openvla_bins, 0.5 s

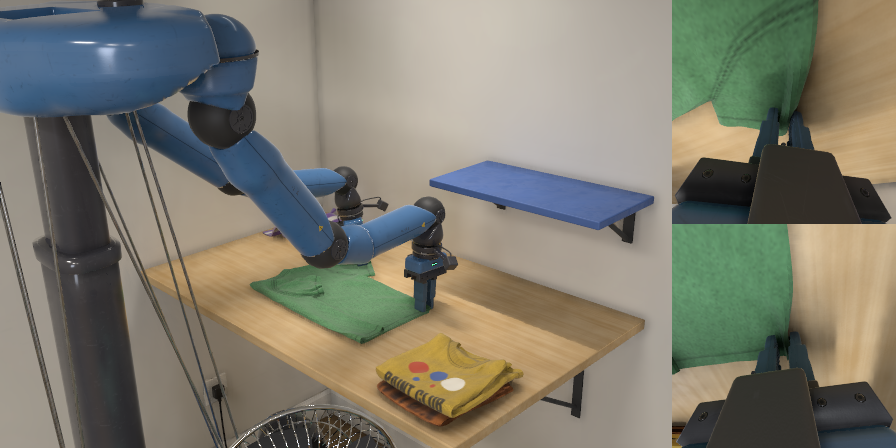R 206 188 1797, -1 95 30, 75 -20 64, 16. L 69 95 2060, 22 93 28, -2 -28 96, 16. Base. Camera 815, -4 -94 -34

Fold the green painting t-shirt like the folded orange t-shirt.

127 128 128 128 128 128 26 128 128 128 127 127 129 28 128 128 128
